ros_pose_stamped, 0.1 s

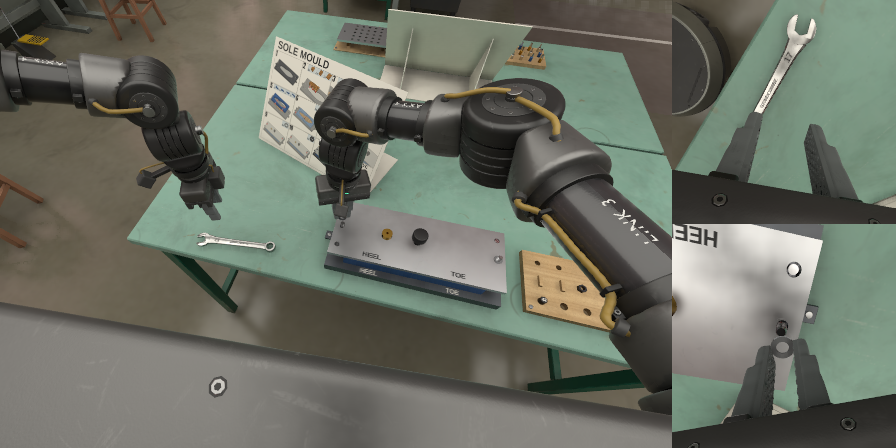R 519 59 908, 0 0 -100, -32 95 0, 18. L 463 341 948, 0 0 -100, 96 29 0, 38. Base. Head 9 59. Camera 118 11 1513, 52 8 -85, 15 -99 0
right_pose: {position: {x: 0.5186, y: 0.0590, z: 0.9075}, orientation: {x: -0.165, y: 0.986, z: -0.001, w: 0.001}}
right_gripper: {position: 0.0175}
left_pose: {position: {x: 0.4629, y: 0.3415, z: 0.9476}, orientation: {x: 0.597, y: 0.802, z: 0.000, w: 0.000}}
left_gripper: {position: 0.0382}
base: {forward: 0.0000, left: 0.0000, turn_left: 0.000}
head: {pan: 0.155, tilt: 1.021}

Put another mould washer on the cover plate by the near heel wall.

right_pose: {position: {x: 0.5122, y: 0.0561, z: 0.8914}, orientation: {x: -0.165, y: 0.986, z: -0.001, w: 0.001}}
right_gripper: {position: 0.0005}
left_pose: {position: {x: 0.4630, y: 0.3412, z: 0.9476}, orientation: {x: 0.597, y: 0.802, z: 0.000, w: 0.000}}
head: {pan: 0.154, tilt: 1.021}
